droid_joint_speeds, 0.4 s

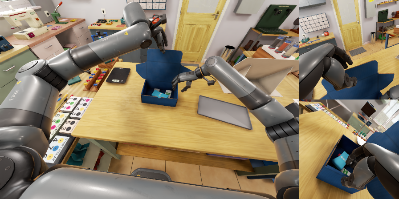R joints 47 52 -37 93 102 -69 -46, 600 -125 118, 1 17 -99, 14 98 16, 36, tips 17 20 123, 26 73 125, 6 73 124, -15 73 121. L joints 75 51 -55 101 56 -59 75, 680 -5 333, 15 -47 -87, -98 5 -20, 35, tips 17 -21 123, 26 -73 125, 6 -72 124, -15 -73 121. Torso joints 712. Base. Head 7 50. Camera 126 7 562, 64 7 -77, 11 -99 0

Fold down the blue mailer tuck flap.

[0.02, -0.02, 0.02, -0.08, 0.07, -0.11, -0.18, 0.62, 0.000, 0.000, 0.000, 0.000, 0.000, 0.000, 0.000, 0.000, 0.000, 0.000, 0.000, 0.000, 0.00, -0.06, 0.00, -0.12, 0.00, 0.08, -0.03, 0.64, 0.000, 0.000, 0.000, 0.000, 0.000, 0.000, 0.000, 0.000, 0.000, 0.000, 0.000, 0.000, 0.000, 0.000, 0.000, 0.000, 0.00, 0.00]
